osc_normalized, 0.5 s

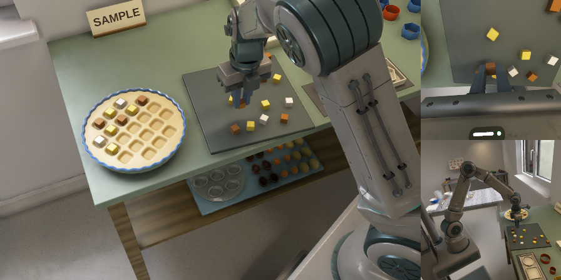R 499 -123 78, 0 0 -100, -37 -93 0, 16. Camera 107 407 829, 40 -43 -81, -73 -68 1

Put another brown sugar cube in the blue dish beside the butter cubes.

[0.395, 0.640, 0.080, -0.003, 0.001, 0.302, 0.74]
